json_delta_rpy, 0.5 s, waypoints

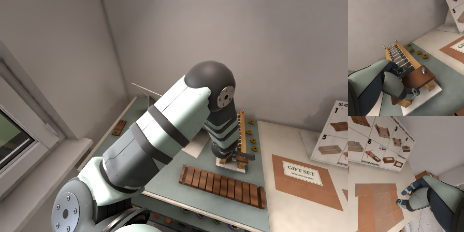R 689 -420 213, 9 -5 -100, 89 -44 10, 6, tips 13 26 105, 13 52 106, 5 37 62, -8 34 55. L 550 90 101, 18 -37 -91, -90 -44 0, 27, tips 13 -11 105, 13 -64 105, 6 -37 57, -8 -35 50. Base. Head 42 45. Camera 116 53 684, 52 48 -71, 68 -74 0

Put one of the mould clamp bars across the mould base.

{"right": {"position": {"x": -0.3, "y": -0.1, "z": 0.1}, "thumb": {"thumb_x": -0.3, "thumb_y": -0.5, "thumb_z": -0.5}, "index": {"index_x": 0.2, "index_y": 0.6, "index_z": -0.7}, "middle": {"middle_x": -0.4, "middle_y": 0.2, "middle_z": -0.6}, "ring": {"ring_x": 0.0, "ring_y": 0.0, "ring_z": -0.6}}, "left": {"position": {"x": 0.0, "y": 0.6, "z": -2.8}, "grip": 0.14, "thumb": {"thumb_x": 0.9, "thumb_y": -9.0, "thumb_z": -1.6}, "index": {"index_x": 0.2, "index_y": 8.1, "index_z": -1.3}, "middle": {"middle_x": 0.0, "middle_y": 0.0, "middle_z": -1.0}, "ring": {"ring_x": 0.0, "ring_y": 0.0, "ring_z": -1.0}}, "head": {"pan": -0.1, "tilt": 0.0}}
